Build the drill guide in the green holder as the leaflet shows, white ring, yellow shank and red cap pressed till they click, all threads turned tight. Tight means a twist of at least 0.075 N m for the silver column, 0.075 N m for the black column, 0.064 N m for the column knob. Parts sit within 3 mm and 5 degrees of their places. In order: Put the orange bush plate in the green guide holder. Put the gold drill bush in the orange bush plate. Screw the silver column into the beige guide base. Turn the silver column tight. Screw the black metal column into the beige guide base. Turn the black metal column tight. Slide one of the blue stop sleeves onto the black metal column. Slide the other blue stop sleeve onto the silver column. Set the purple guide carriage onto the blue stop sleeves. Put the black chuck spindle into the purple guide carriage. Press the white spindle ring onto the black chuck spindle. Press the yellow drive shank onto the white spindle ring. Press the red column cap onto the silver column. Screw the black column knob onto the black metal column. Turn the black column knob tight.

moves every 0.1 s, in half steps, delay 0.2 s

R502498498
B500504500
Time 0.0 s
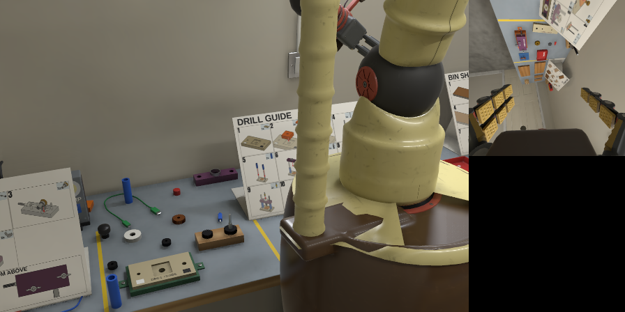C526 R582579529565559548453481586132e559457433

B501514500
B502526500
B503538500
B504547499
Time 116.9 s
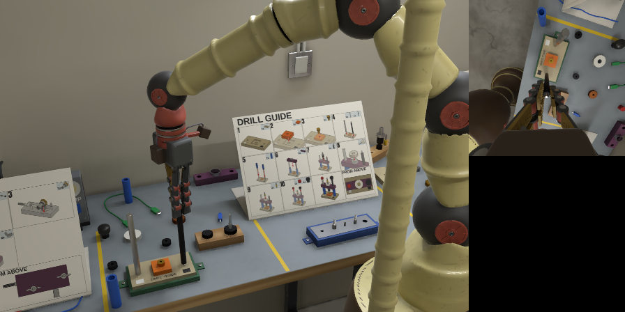C526 R463649475500600500449500586012e555535448

R504496498500614500500
R504496498500614500500
R504496498500614500500
R504496498500614500500
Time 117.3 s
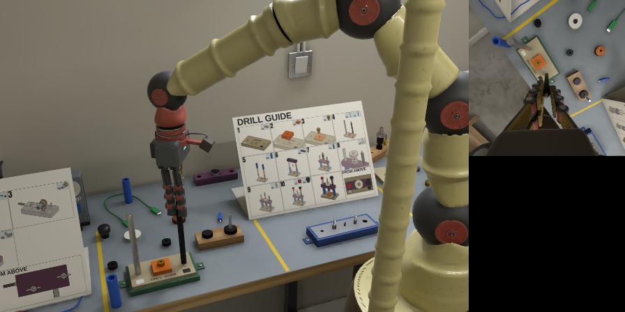C526 R463649475500600500530500595012e555535448

R504496498500614500500
R502496498500614500500
R502496498500614500500
R502496498500612500500
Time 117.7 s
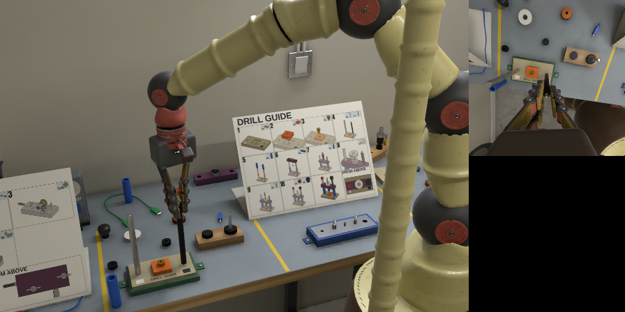C526 R463649475500600500591500541012e555535448

R502496498500614500500
R502496498500614500500
R502496498500614500500
R502496498500614500500
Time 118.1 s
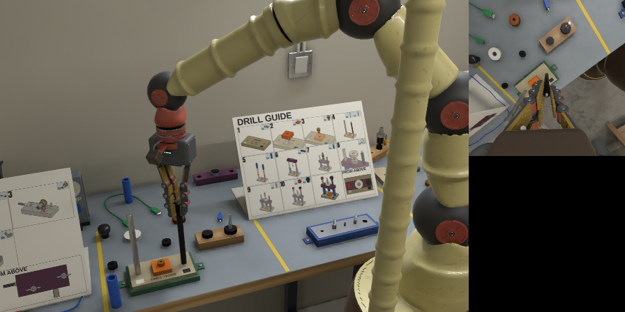C526 R463649475500600500591500459012e555535448

R502496498500614500500
R502496498500614500500
R502496498500606500500
R502496498500566500500
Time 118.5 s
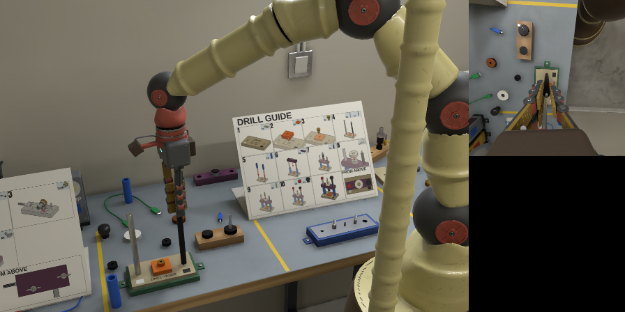C526 R463649475500600500530500405012e555535448

R502496498500524500500
hold
hold
R502496500500500500511
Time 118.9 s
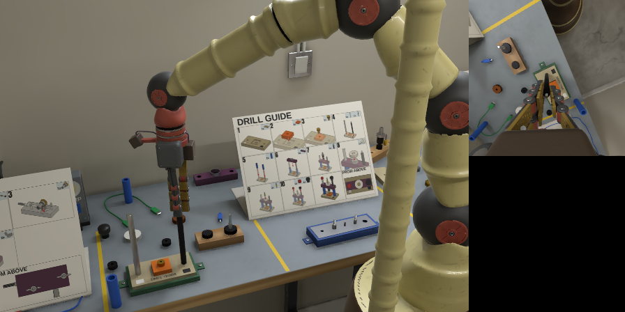C526 R463649475500600500491500400012e555535448

hold
hold
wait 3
R504498498
hold
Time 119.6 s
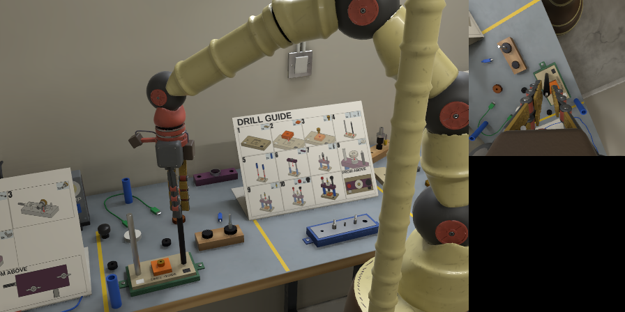C526 R463649475500600500491500400023e555535448

R504496498500492502500
R504496498500454502500
R504496498500412500500
R504496498500390500500
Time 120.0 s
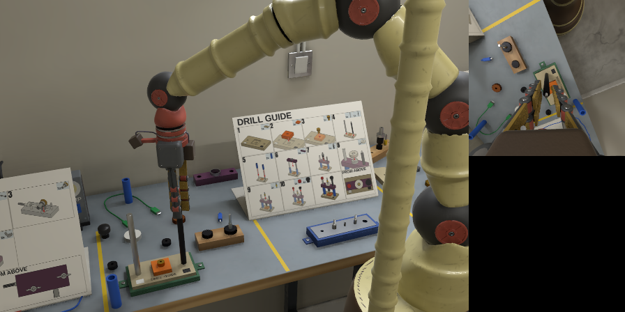C526 R463649475500600500493500400023e555535448

R502496500500386500500
R504498500500386500500
R504498500500386500500
R504496498500386500500
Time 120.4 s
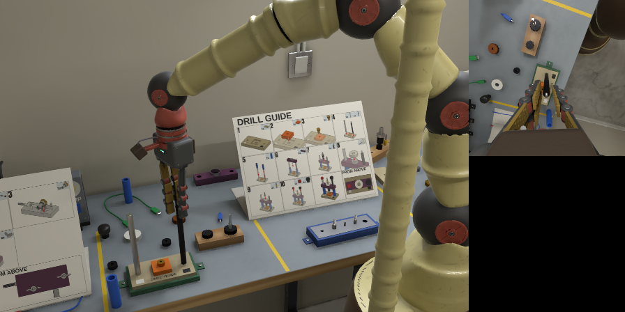C526 R463649475500600500569500428023e555535448

R502496498500388500500
R502496500500388500500
R502496500500386500500
R502496500500386500500
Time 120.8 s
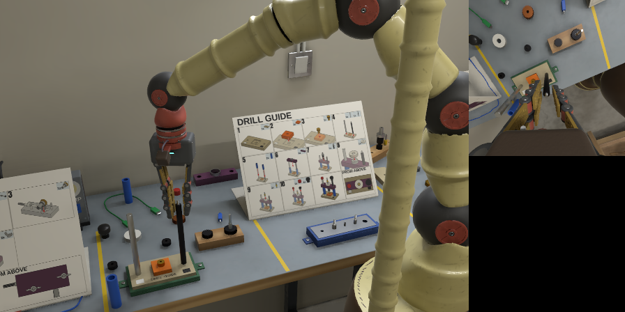C526 R463649475500600500600500503023e555535448

R504496498500386500500
R504496498500386500500
R502496500500386500500
R502496500500386500500
